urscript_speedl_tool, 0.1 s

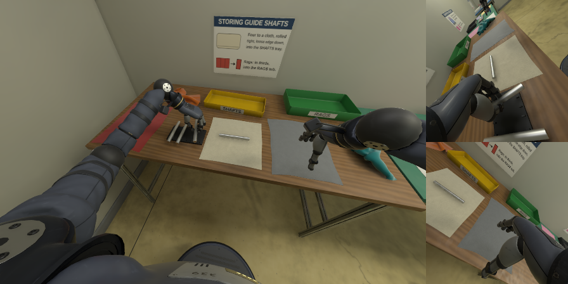R 306 363 287, 0 100 0, 21 0 98, 96, tips 15 -12 123, 21 106 124, 4 106 125, -13 107 122, -28 104 102. L -84 461 497, 0 100 0, -100 0 0, 10, tips 16 -36 123, 21 -61 125, 5 -61 124, -12 -60 121, -28 -60 109. Base. Head 12 48. Camera 1365, 0 74 67, 100 0 0

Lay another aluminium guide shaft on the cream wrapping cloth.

speedl(in_tool([0.000, 0.000, 0.000, 0.00, 0.00, 0.00]), a=5) # right
rq_move(0) # right
set_thumb([0.000, 0.000, 0.000]) # right
set_index([0.000, 0.000, 0.000]) # right
set_middle([0.000, 0.000, 0.000]) # right
set_ring([0.000, 0.000, 0.000]) # right
set_little([0.000, 0.000, 0.000]) # right
speedl(in_tool([0.028, -0.089, 0.000, -0.02, 0.00, -0.66]), a=5) # left
rq_move(255) # left
set_thumb([0.000, 0.000, 0.000]) # left
set_index([0.000, 0.000, 0.000]) # left
set_middle([0.000, 0.000, 0.000]) # left
set_ring([0.000, 0.000, 0.000]) # left
set_little([0.000, 0.000, 0.000]) # left
set_base([0.000, 0.000, 0.00])
set_head([0.00, 0.00])
